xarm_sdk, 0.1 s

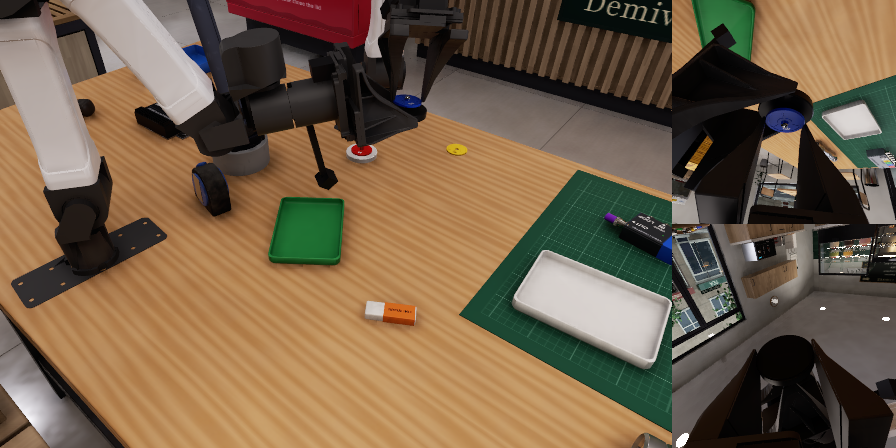R 291 77 169, 55 83 12, -83 56 -4, 55. L 293 83 200, 28 -34 -90, 68 73 -7, 37. Camera 663 -411 482, -55 54 -64, 70 71 0
right.set_servo_cartesian([291.2, 76.7, 168.7, -21.0, 82.8, 35.2])
right.set_gripper_position(620)
left.set_servo_cartesian([293.2, 82.6, 200.0, -175.4, 25.9, 139.1])
left.set_gripper_position(417)

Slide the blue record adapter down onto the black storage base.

right.set_servo_cartesian([291.2, 76.7, 168.7, -20.8, 82.8, 35.4])
right.set_gripper_position(506)
left.set_servo_cartesian([293.2, 82.2, 196.3, -175.5, 25.8, 139.1])
left.set_gripper_position(360)
